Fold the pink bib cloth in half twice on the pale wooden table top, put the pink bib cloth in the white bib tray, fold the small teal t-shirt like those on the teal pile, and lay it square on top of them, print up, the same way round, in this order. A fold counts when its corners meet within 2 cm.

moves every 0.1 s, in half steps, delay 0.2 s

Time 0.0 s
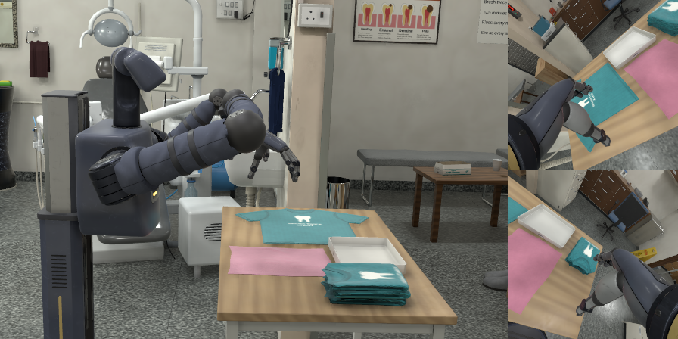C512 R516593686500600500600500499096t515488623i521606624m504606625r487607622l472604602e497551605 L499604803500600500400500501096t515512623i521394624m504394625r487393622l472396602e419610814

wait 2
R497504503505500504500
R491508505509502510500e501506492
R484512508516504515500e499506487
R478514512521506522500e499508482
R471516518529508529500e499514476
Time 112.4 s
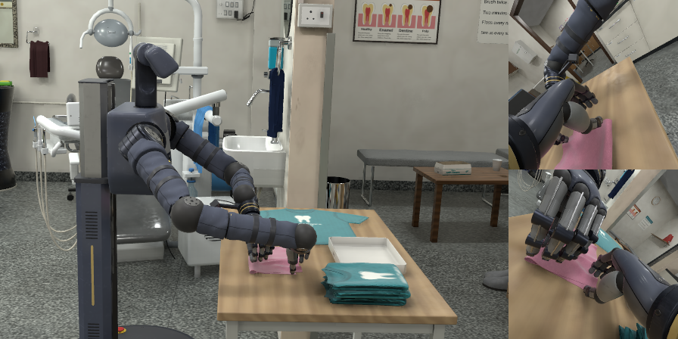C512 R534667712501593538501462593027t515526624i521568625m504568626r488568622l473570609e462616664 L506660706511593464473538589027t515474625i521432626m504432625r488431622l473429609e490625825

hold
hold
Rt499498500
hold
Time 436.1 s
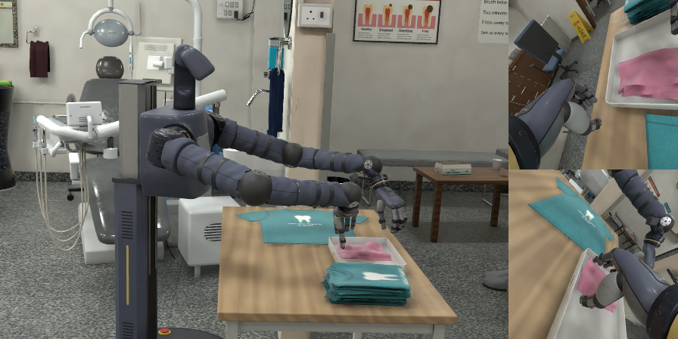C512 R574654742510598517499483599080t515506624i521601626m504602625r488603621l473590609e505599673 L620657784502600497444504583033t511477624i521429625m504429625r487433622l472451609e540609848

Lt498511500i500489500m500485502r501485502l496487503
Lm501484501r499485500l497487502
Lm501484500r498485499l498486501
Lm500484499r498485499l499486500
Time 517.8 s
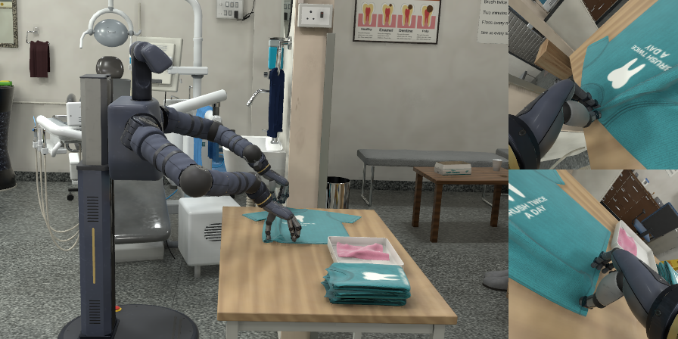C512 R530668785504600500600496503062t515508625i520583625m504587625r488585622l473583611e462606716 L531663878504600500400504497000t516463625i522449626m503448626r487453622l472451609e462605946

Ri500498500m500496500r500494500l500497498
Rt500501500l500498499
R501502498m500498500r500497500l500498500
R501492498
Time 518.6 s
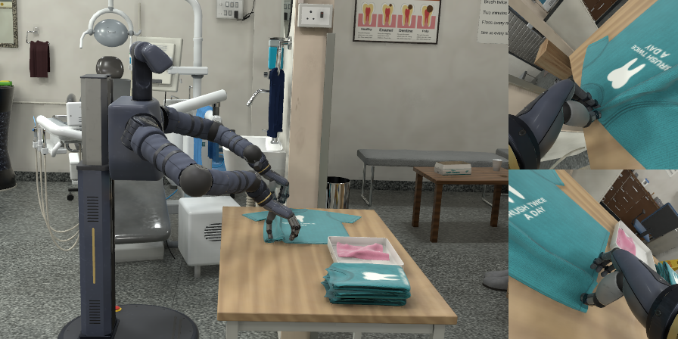C512 R530666785504600500600496503056t516510625i521581625m504581625r488576622l473578609e462605715 L532663878504600500400504497000t516463625i522449626m503448626r487453622l472451609e462605946

Rt500492500r500514500
Rt500496500l500506498
Rt500507500i500495500m500495500r500495500l500498500
R504500502t500513500i500488500m500488500r500489500l500490500
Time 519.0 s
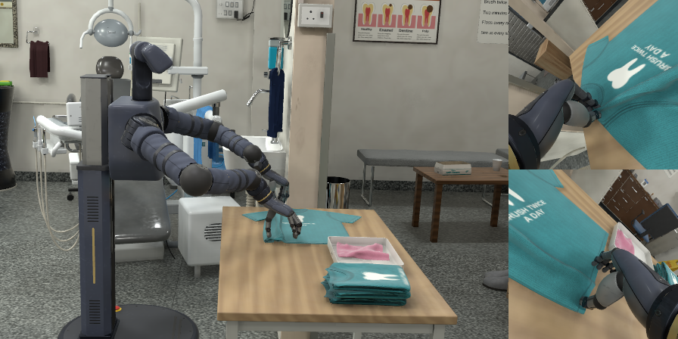C512 R530666785504600500600496503075t515502624i521592625m504591625r488591622l473589609e462605715 L532663878504600500400504497000t516463625i522449626m503448626r487453622l472451609e462605946

R507500505499500502500t500512500i500488500m500488500r500489500l500487501
R509500506500500504500t500512500i500488500m500488500r500488500l500489500
R509500506t500510500i500488500m500488500r500488500l500489500
R505498504499500502500t500509500i500488500m500488500r500488500
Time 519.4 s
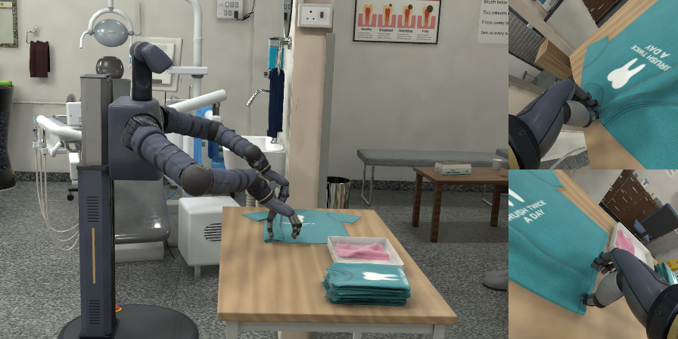C512 R531666786503600500600497503052t515513624i521581625m504580625r488581622l473579609e463605716 L531663878504600500400504497000t516463625i522449626m503448626r487453622l472451609e462605946

R502498501t500509500i500495500m500495500r500494500l500496500
Rt500503500i500496500m500496500r500496500l500498500
Rt500503500
Rt500502499i500497499r500494500l500494500
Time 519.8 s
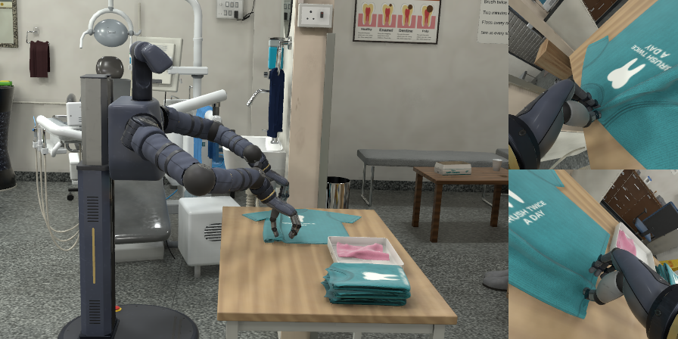C512 R532666786502600500600498503030t515524624i521569625m504569625r488569622l473570610e464605717 L531663878504600500400504497000t516463625i522449626m503448626r487453622l472451609e462605946

Rt501512497i500493498m500496499r500494500
Rt500504500i500498500m500499500r500496500l500497500
Rt501509498i500496499m500498499r500498500l500498500
Rt499495501i500504501m500502500r500504500l500504500
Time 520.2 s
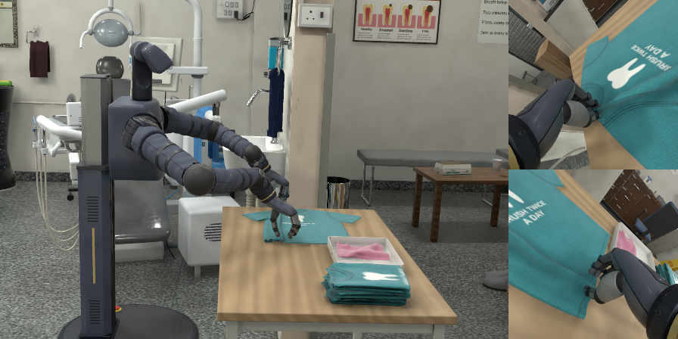C512 R532666786502600500600498503019t516531623i521564624m504566625r488563622l473565610e464605717 L531663878504600500400504497000t516463625i522449626m503448626r487453622l472451609e462605946

Ri500503501
Rt499493502m500502501
Rt500497501
hold
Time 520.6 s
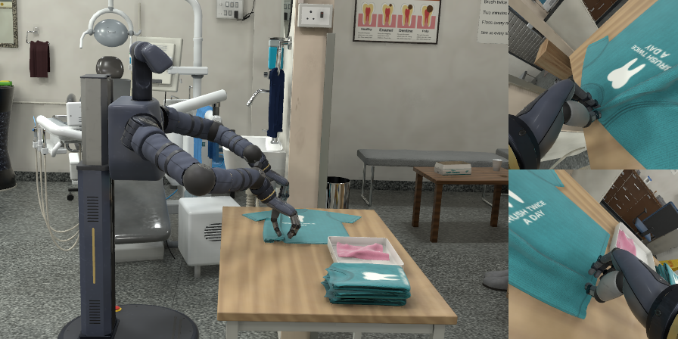C512 R532666786502600500600498503023t515529624i521566625m504567625r488566622l473568610e464605717 L531663878504600500400504497000t516463625i522448626m503448626r487453622l472451609e462605946

hold
R500508500
R500514500
R500516500
R500514500
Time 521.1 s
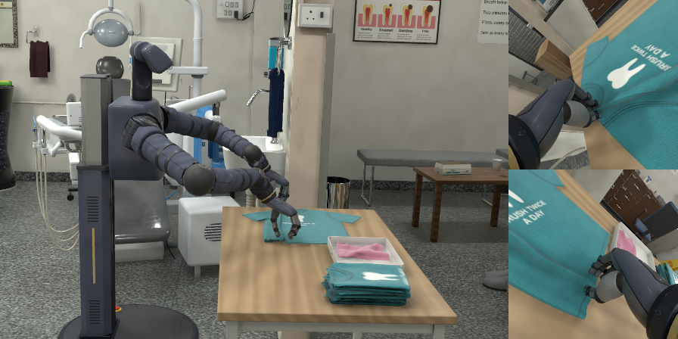C512 R532667786502600500600498503025t515527624i521567626m504567625r488567622l473569610e464606717 L531663878504600500400504497000t516463625i522448626m503448626r487453622l472451609e462605946

R500510500
hold
hold
hold
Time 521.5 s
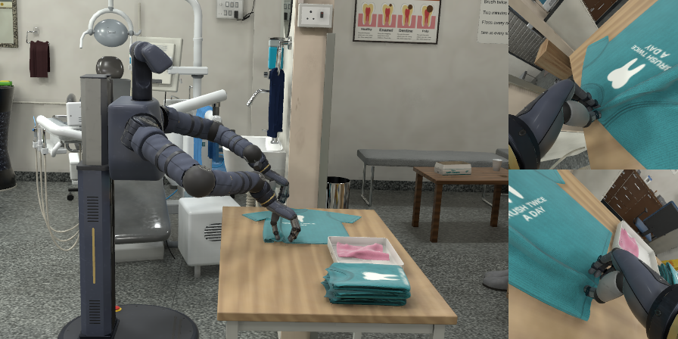C512 R532669786502600500600498503025t515527624i521567626m504567625r488567622l473569610e464606718 L531663878504600500400504497000t516463625i522448626m503448626r487453622l472451609e462605946

Rt500505500i500495500m500496500r500495500l500495500
Ri500494500m500495500r500494500
Rt500505500i500494500m500495500r500494500l500494500
Rt500505500i500493500m500495500r500494500l500494500
Rt500505500i500494500m500495500r500494500l500494500
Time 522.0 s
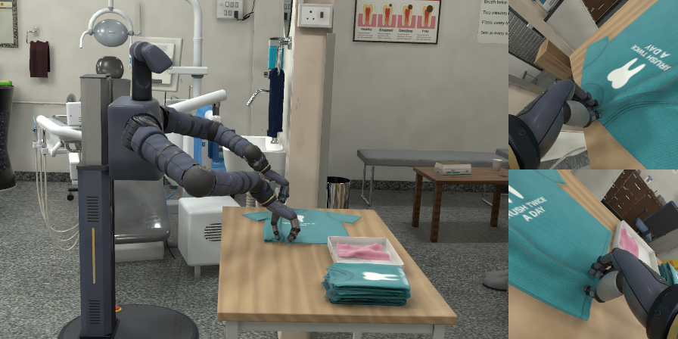C512 R532669786502600500600498503018t515530624i521562626m504563625r488562622l472564610e464606718 L531663878504600500400504497000t516463625i522448626m503448626r487453622l472451609e462605946

Rt500505500i500493500m500495500r500494500l500494500
R498506499t500505500i500492499m500495500r500494499l500494500
Rt500506500i500492499m500495500r500494499l500494500
Rt500506500i500492499m500494500r500494500l500494500
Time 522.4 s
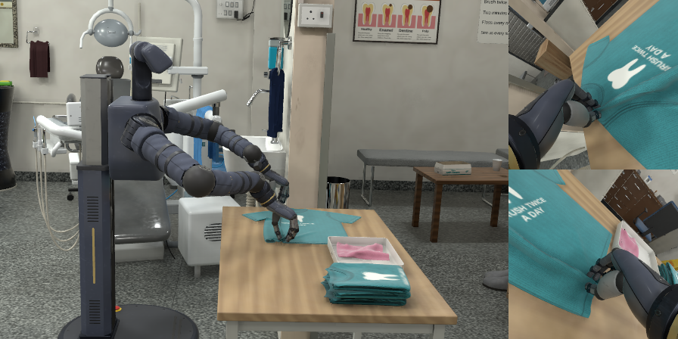C512 R532669786502600500600498503008t515534625i521556626m504558626r488555622l472557610e464606718 L531663878504600500400504497000t516463625i522448626m503448626r487453622l472451609e462605946

Rt501507499i500493498m500494499r500495500l500494499
Rt501503499m500494500r500496500
Ri500497499m500494500
Rt502519494i499491497m500497498
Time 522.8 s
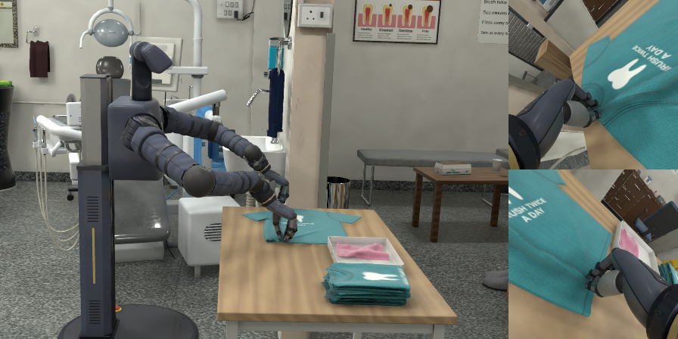C512 R532668786502600500600498503001t515535626i521551626m504552626r487548622l472550609e464606718 L531663878504600500400504497000t516463625i522448626m503448626r487453622l472451609e462605946

Rt504533487i498485493m501494495
Rt505543479i497479490m501492494
hold
Rm500491495
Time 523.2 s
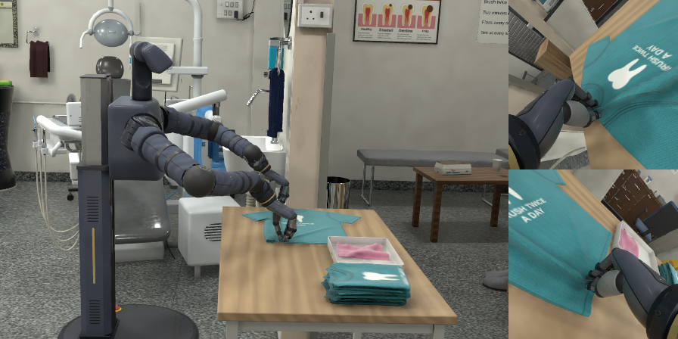C512 R532669786502600500600498503000t515537625i522550625m504550625r488547622l472549609e464606718 L531663878504600500400504497000t516463625i522448626m503448626r487453622l472451609e462605946

Rt505540479i497478489
hold
hold
hold
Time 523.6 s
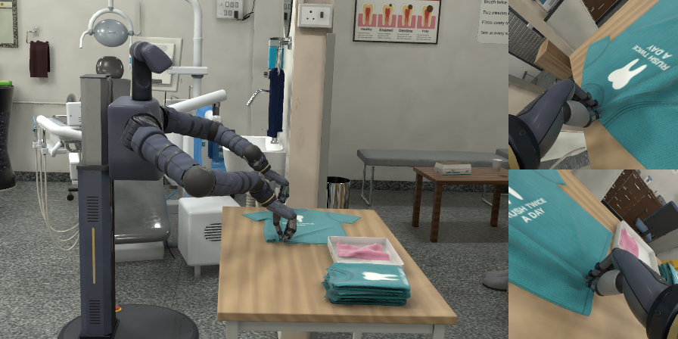C512 R532669786502600500600498503000t515539625i521551626m503549624r488547622l472549609e464606718 L531663878504600500400504497000t516463625i522448626m503448626r487453622l472451609e462605946

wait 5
R501494498501500498500 L501496498
R502482496500500496500e500486496 L501494498501500498500
R502476496500500496500 L500492500
R502474496500500496500 L499492502499500497500
R503472499500500496500 L500492500500500496500
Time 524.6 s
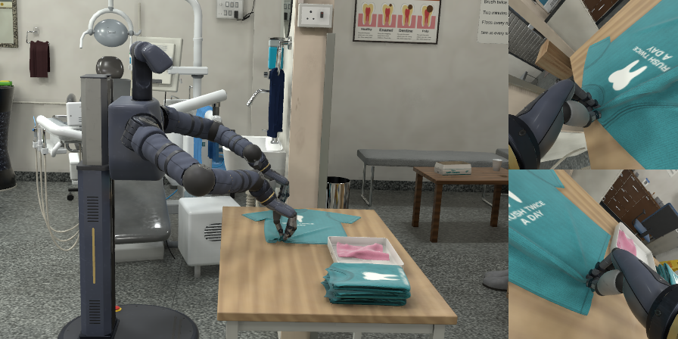C512 R532666786504600500600496503000t515540625i521551626m503549624r488547622l472549609e464604717 L532662878505600500400505497000t516463625i522448626m503448626r487453622l472451609e462604946

R503474499502500496500 L500494500
R501486498501500498500 L500496500
hold
hold
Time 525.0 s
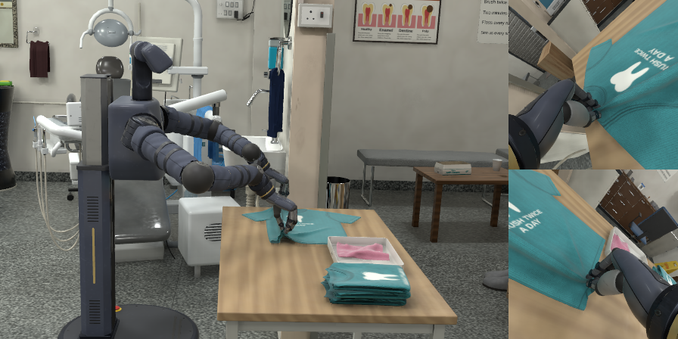C512 R533661785507600500600493503000t515540625i521551626m503549624r488547622l472549609e463603716 L532661878506600500400507497000t516463625i522448626m503448626r487453622l472451609e462604947

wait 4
R502492501501500498500 L502492501499500497500
R504482500500500496500 L504482500500500496500
R509472499500502494500 L506472500500500494500
R511464500499502491500 L511464500501500492500
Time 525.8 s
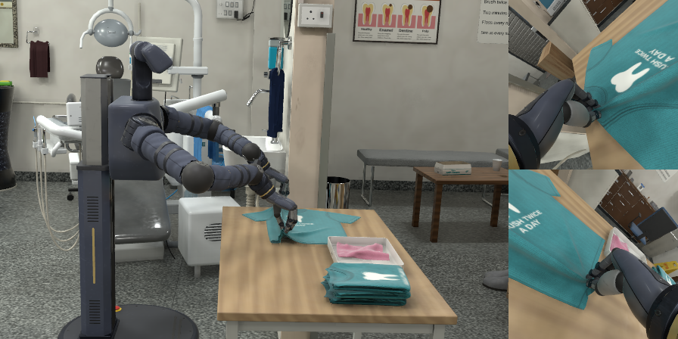C512 R533660786508600500600492503000t515540625i521551626m503549624r488547622l472549609e463602715 L532660878508600500400508497000t516463625i522448626m503448626r487453622l472451609e462604947

R514458502500500489500 L515458500501502487500
R517454500501500487500 L517454500501502487500
R520452499501500487500 L519454501501500487500
R522452500501500487500 L523454501501500487500
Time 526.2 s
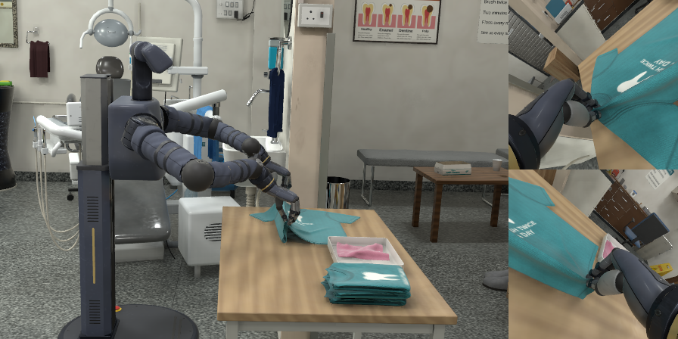C512 R536651786515599500599485502000t515540625i521551626m503549624r488547622l472549609e463601715 L535651878515599500401515498000t516463625i522448626m503448626r487453622l472451609e462601948

R523456501501500487500e507484503 L526454500501500487500e506482500
R527456502501500487500 L526456500498500488500e507480499
R530456501501500487500 L528458501498500488500
R530458501499500487500 L530458501501500487500
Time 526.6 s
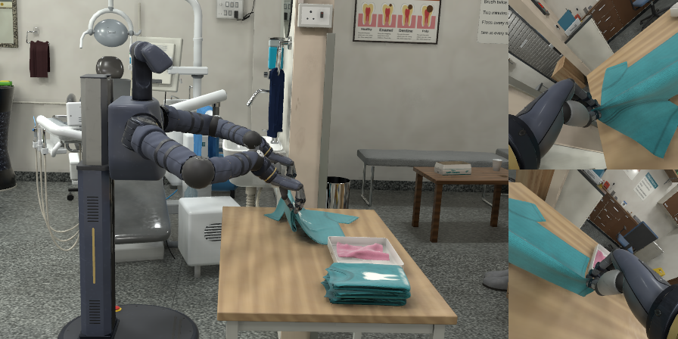C512 R542641786524597501597476502000t515540625i521551626m503549624r488547622l472549609e464597715 L541641878524597501403524498000t516463625i522448626m503448627r487453622l472451609e463598948

R530460499499500487500 L530458499502500486500
R530460499501500487500 L530460501500500485500
R528464501502500486500 L528464501499500487500
R523470501501500487500 L523470501501500487500
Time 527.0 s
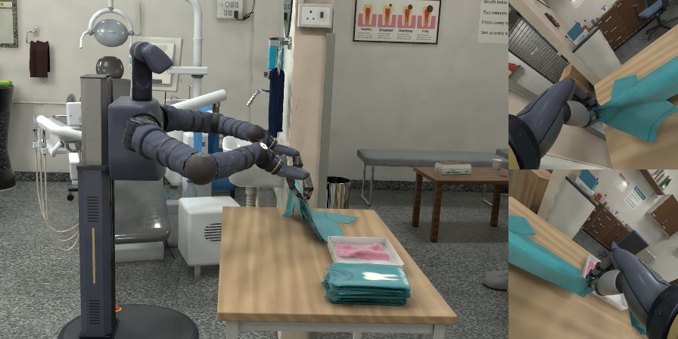C512 R549632786534594501594466502000t515540625i521552626m503549624r488547622l472549609e466596716 L548632879534594501406534498000t516463625i522448626m503448627r487453622l472451609e465596947

R517478500500500489500 L519478501502500490500
R513484501 L513484499500500494500
R506492500 L507490499500500496500
R503496499499500497500
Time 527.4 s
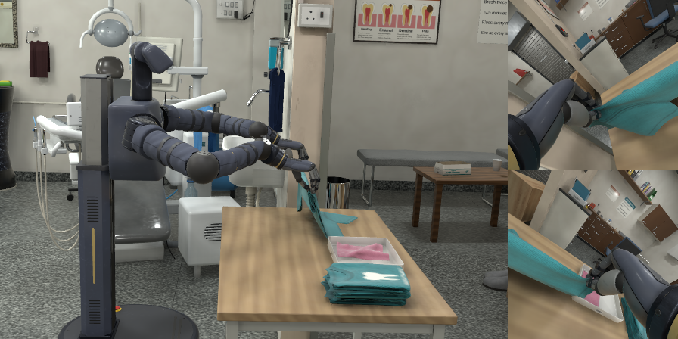C512 R554626786541591501591459502000t514540625i521552626m503549624r488547622l472549609e467596717 L553626879541591501409541498000t516463625i522448626m503448627r487453622l472451609e466595946

hold
hold
hold
hold
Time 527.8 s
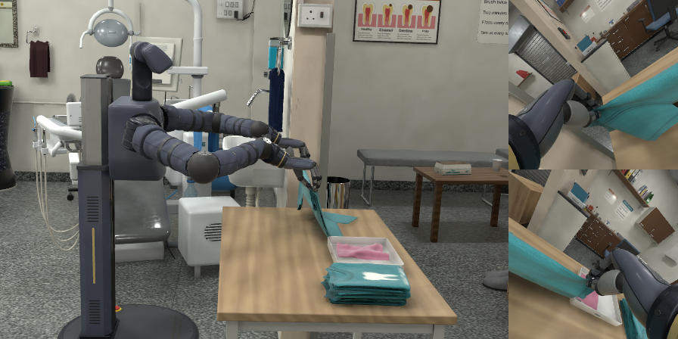C512 R555625786543590501590457502000t514540625i521552626m503549624r488547622l472549609e467596717 L554625879542591501409542498000t516463625i522448626m503448627r487453622l472451609e466595946

hold
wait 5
R499508502501500498500 L499508502501500498500
R497518503502500496500 L498518504500500496500
R496526505501500492500 L496526505499502491500
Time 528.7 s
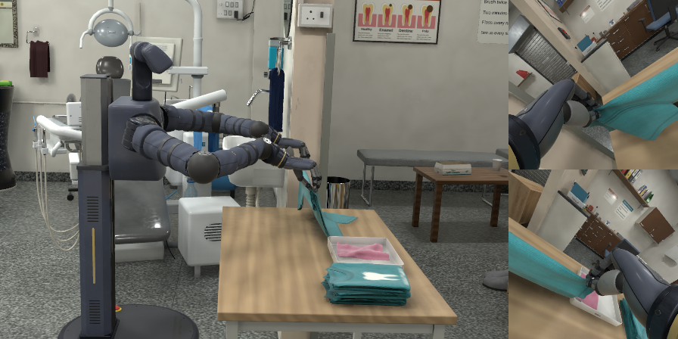C512 R555626786543590501590457502000t514540625i521552626m503549624r488547622l472549609e467596717 L553626879543590501410543498000t516463625i522448626m503448627r487453622l472451609e465596946

R496530505501500487500 L494532504500502489500e489518506
R488532504501500487500 L486532503501500487500
R478528502501500487500 L478528502499500487500
R463524500499500487500e479514487 L465524501499500487500
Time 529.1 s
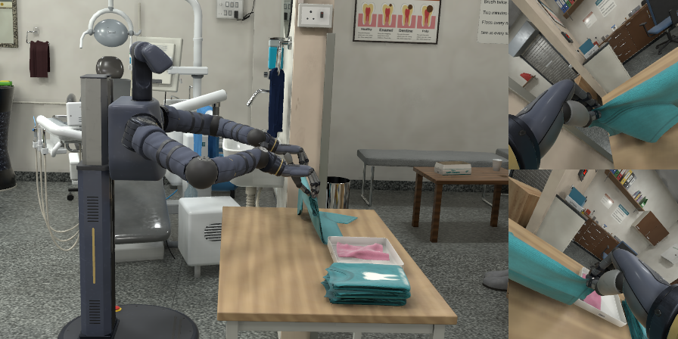C512 R554632787550587501587450502000t514540625i521552626m503549624r488547622l472549609e465601717 L552632880550587501413550499000t516463625i522448626m503448627r487453622l472451609e463600947

R453522498499500487500 L453520498501500487500
R453520498500500489500 L451520499500500489500
R455522499501500492500 L455524499499500491500
R460526499501500492500 L461526499501498492500
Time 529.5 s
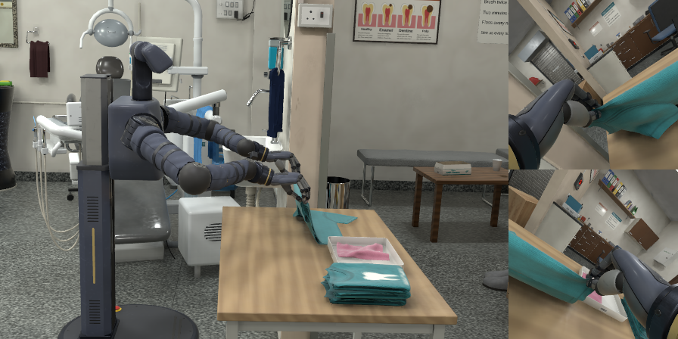C512 R545637787558582501582442502000t514540625i521552626m503549624r488547622l472549609e460605713 L543637879558582501418558499000t516463625i522448626m503448627r487453622l472451609e457606951

R461528501501500492500 L461526499501500492500e482516508
R461528499499500491500 L461526499499500491500e482514508
R461526499499500491500 L461528499499500491500
R461528499500500494500 L461530499500500494500
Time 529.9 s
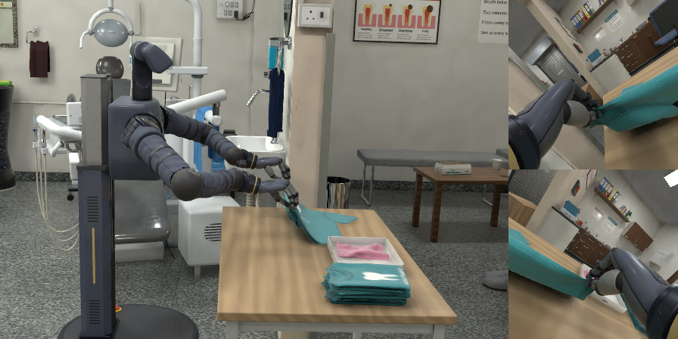C512 R536642787563578502578437502000t514540625i521552626m503549624r488547622l472549609e455609711 L535642879563578501422563498000t516462625i522448626m503448627r487453622l472451609e453610953

R464530498500500494500 L464530498500500494500
R468528498e488510497 L468526500
R472524499500502496500e496508500 L472522499500500496500
R480518501e494508498 L480518501
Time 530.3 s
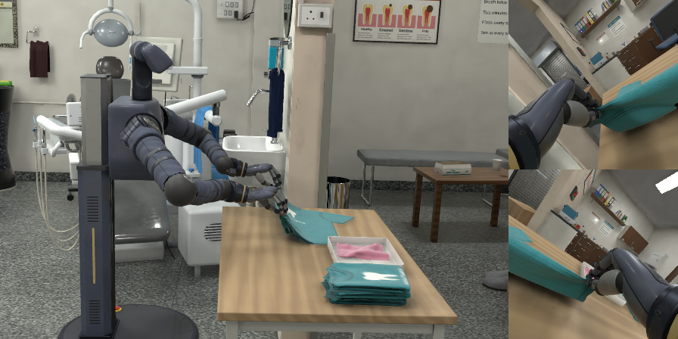C512 R528648786567575502575433501000t514540625i521552626m503549624r488547622l472549609e451612710 L527648879567575501425567499000t516462625i522448626m503448627r487453622l472451609e448615954

R487512501501500498500 L487514501501500498500
R494506500
L498500499
hold
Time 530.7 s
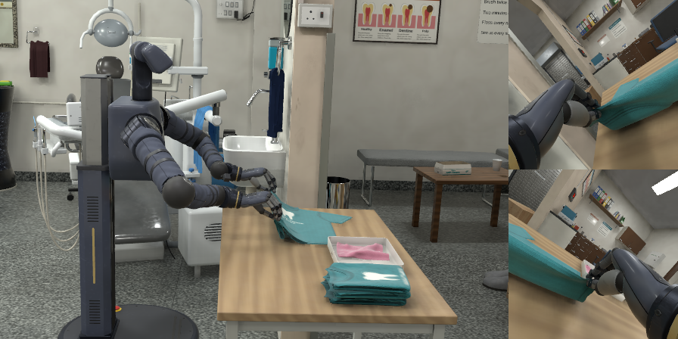C512 R525651786568573502573432501000t514540625i521552626m503549624r488547622l472549609e450613710 L524651879568573501427568499000t516462625i522448626m503448627r487453622l472451609e447617954

L500500500
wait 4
R496502500 L496504500
R489506500 L491508501
R483512500499500497500 L485512500
R481516499 L478516500499500497500
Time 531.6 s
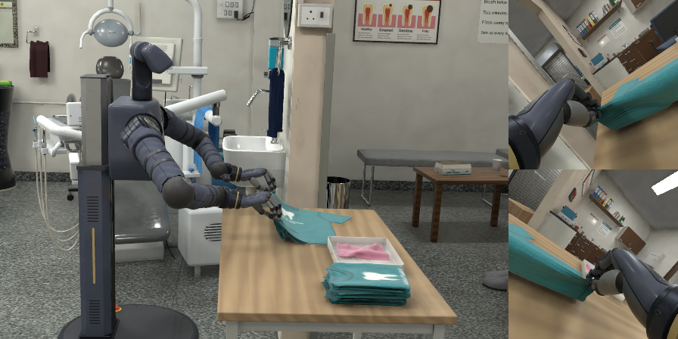C512 R525652786568573502573432501000t514540625i521552626m503549624r488547622l472549609e449614710 L523652879568573501427568499000t516462625i522448626m503448627r487453622l472451609e446617954

R477520499 L475520498
R472524499 L472522499501500498500
R470522499501500498500 L472522499501500498500e491508501
R470522499 L470522499501500498500e491508501
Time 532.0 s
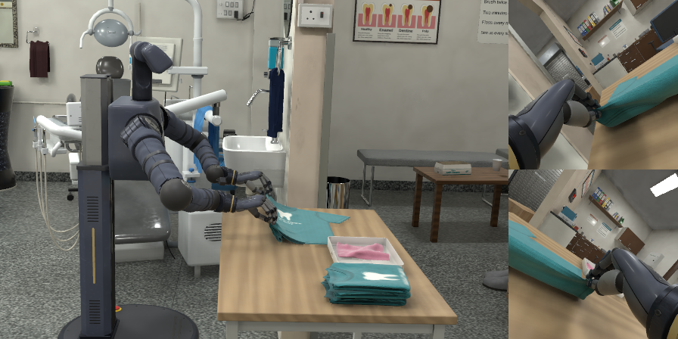C512 R520656786569573501572431501000t514540625i521552626m503549624r488547622l472549609e447616710 L518656879569572501428569499000t516462625i522448626m503448627r487453622l472451609e443620954

R470522501499500497500 L470520499501500498500e489510500
R470522501 L470522501e487512499
R470522499501500498500 L470522501499500497500e487512501
R470520499 L470520499
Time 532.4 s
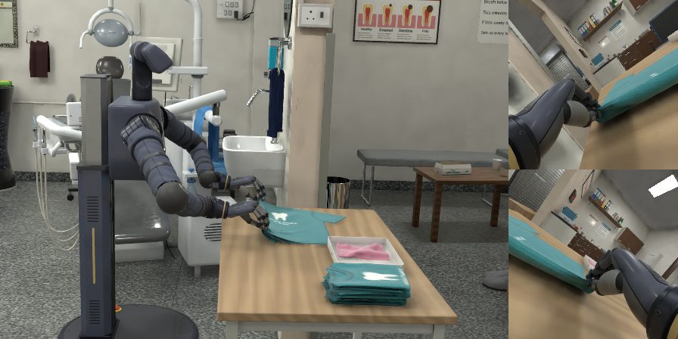C512 R513661786570571501571430501000t514540625i521552626m503549624r488547622l472549609e445619710 L512661879570572501428570499000t516462625i522448626m503448627r487453622l472451609e441622954

R472516499 L472516499
R476512501 L475512498
R482510501 L480510501
R487508499 L487508501
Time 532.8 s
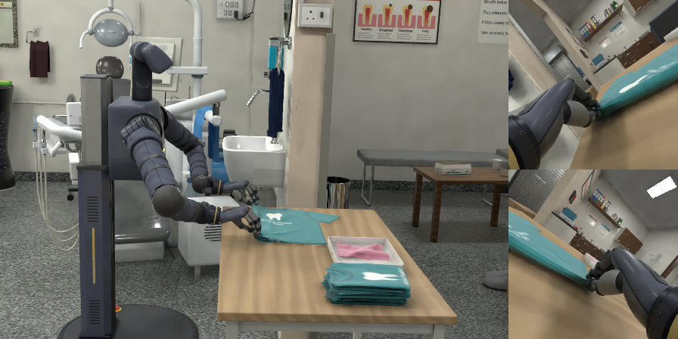C512 R507665786570571501571430501000t514540625i521552626m503549624r488547622l472549609e442621710 L506665879571571501429571499000t516462625i522448626m503448627r487453622l472451609e438624954

R494504500
R498500499
hold
hold
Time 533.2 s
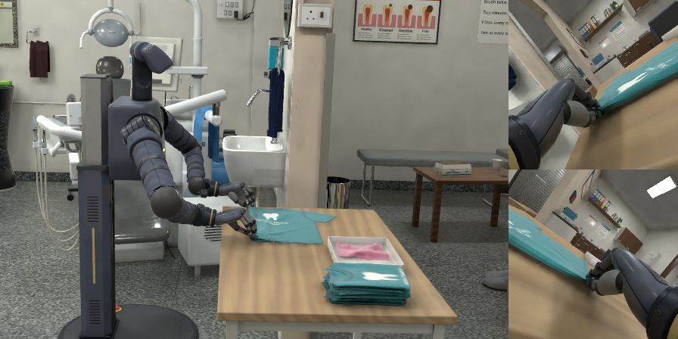C512 R505666786570571501571430501000t514540625i521552626m503549624r488547622l472549609e441621710 L503666879571571501429571499000t516462625i522448626m503448627r487453622l472451609e437625954

R498498499t505534482i498479490m502494496r500502500l500502501 L498498499t504465482i497521490m502511494r500498500l500499500
R497494501t503516492i499493496m501503499r500508500l499509501 L498496499t501482492i499504498m501500497r500492501l499493501
R497494501t501494499i500510500m501513501r499521502l499515501 L497494501501500503500t500503498i499491499m500488499r500485501l499482501
R498494499499500502500t500486500i500514500m501513500r500515500l500516500 L497494501t499512500i500486500m499486500r500480501l500482500
R496494498t500483501i500517500m501516501 L496494498t499515500i499483499m499487499r500486500
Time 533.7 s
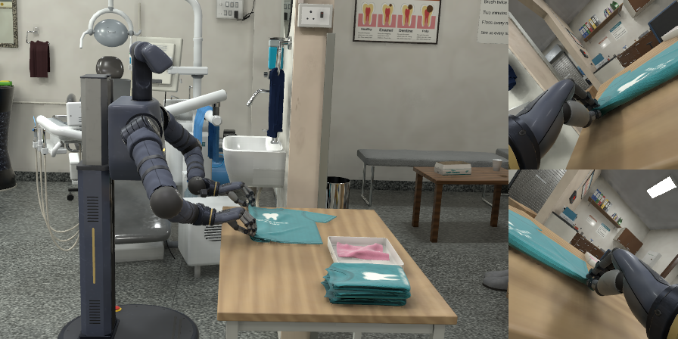C512 R504665786570571501571430501000t515541623i521555626m503554624r487555622l471556610e441621710 L503665879570571501429570499002t516461624i522445626m504444626r487446622l471444610e437625954

Rt500488501i500509499m500509500r501505499l501507499 L496494498499500502500t499512501i500490499m500493499r500493499l501494499
R497498501t500496500i500502499r500504500l501504499 Lt500504500i500498499m500498499
Rm500500501l501503500 Lm500501500
Rm500499500
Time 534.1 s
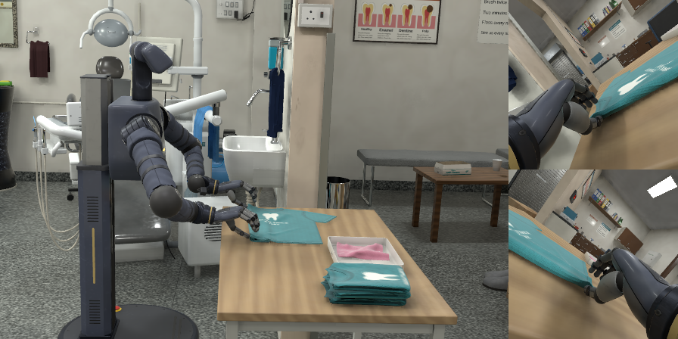C512 R504664786570572501572430501028t515526624i521568625m504568625r488567622l472568609e441620709 L502664879569572501428569499029t515475624i521431625m504432625r487432622l472431609e437624955

Rm500499500
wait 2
R496498500500500504500 L496498500500500504500
R492494499501500509500 L491494501499500508500
R489488500500500515500 L489488500499500513500
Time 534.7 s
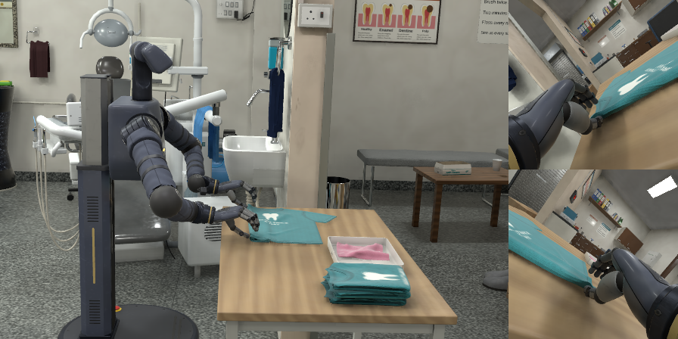C512 R503664786569573501573431501027t515526624i521567625m504567625r487568622l472570609e441620709 L502664879568573501427568499027t515474624i521432625m504433625r487432622l472430609e437624955

R489486500499500519500e506478491 L489486500500500517500
R494480498500500522500e508472490 L494480500500500522500
R498474499499500523500e510470491 L497474501500500526500
R500470500498500525500 L500468500500500526500
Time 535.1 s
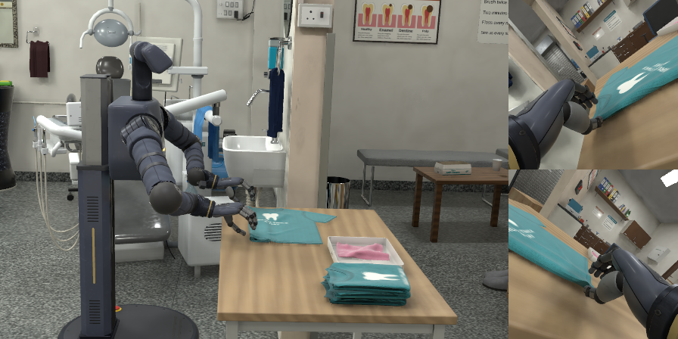C512 R501661786558581501581442501027t515526624i521567625m504567625r487568622l472570609e442616707 L500661879558581501419559498027t515474624i521432625m504433625r487432622l472430609e438621957

R506466500499500528500 L504466500500500526500
R519464501499500528500 L515464500500500526500e529462503
R528462501500500526500 L528462501500500526500
R533468498498500525500 L535468499500500526500
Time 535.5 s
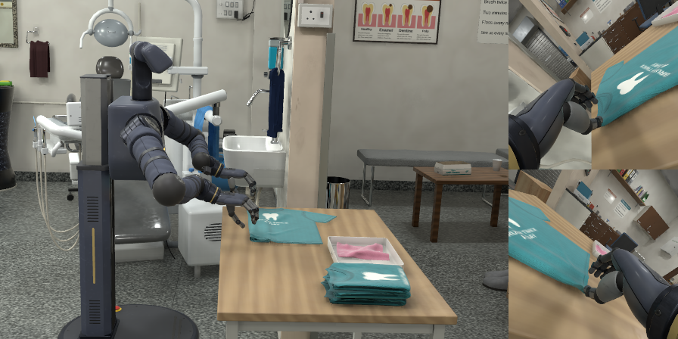C512 R502654786541591501591459501027t515526624i521567625m504567625r487568622l472570609e445609706 L500654879541591501409541498027t515474624i521432625m504433625r487432622l472430609e442613958

R539476501498500525500 L539476499498500525500
R547484502500500522500 L548484500499500523500
R554490500501500520500 L555492503501500520500
R556494501500500517500 L556496501500500517500
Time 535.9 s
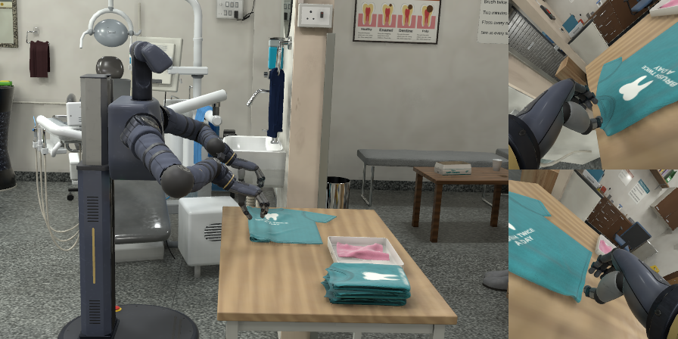C512 R510649786523597500597477502027t515526624i521567625m504567625r487568622l472570609e451604708 L509649879523597501403523498027t515474624i521432625m504433625r487432622l472430609e449607956

R553496502500500515500 L553496502498500514500e528482485
R543498500500500511500 L543496500498500510500
R532498500500500506500 L532498502500500506500
R515498500 L515498500
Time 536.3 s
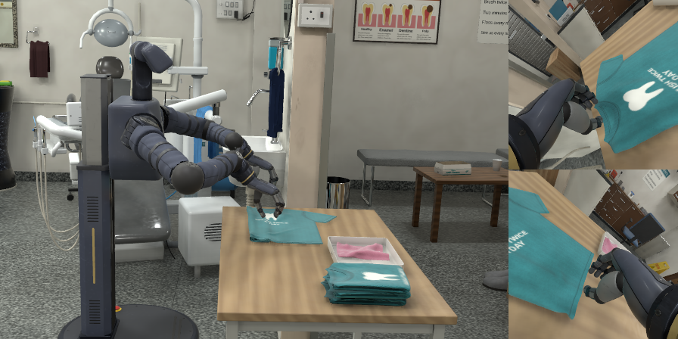C512 R521648786512599500599488502027t515526624i521567625m504567625r487568622l472570609e457602711 L520648879512599500401512498027t515474624i521432625m504433625r487432622l472430609e455604953

L504498500
R500500500500500500500 L500500500500500500500
hold
R500500500
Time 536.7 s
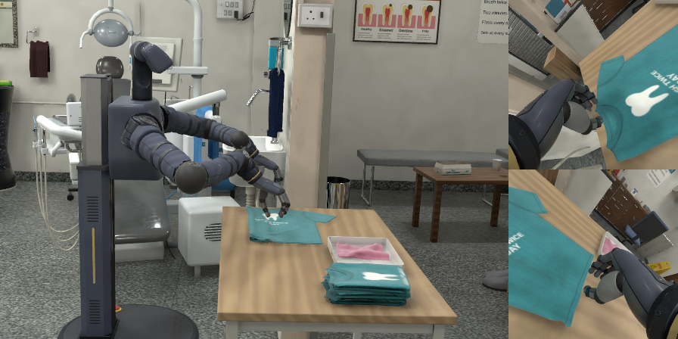C512 R523648786510599500599490502027t515526624i521567625m504567625r487568622l472570609e459602712 L522648879510599500401510498027t515474624i521432625m504433625r487432622l472430609e456604952

R500500500t500495500i500505500m500505500r500505500l500505500 Lt500505500i500495500m500494500r500495500l501495500
R506500500t500492500i500509500m500509500r500509500l500509500 L506500500t500508500i500492500m500491500r500491500l501491500
R517502500t500492500 L517500500499500502500
R530502501501500503500 L529502499501500503500
R538504502500500504500e522494515 L535506499501500503500i500498500r500499500
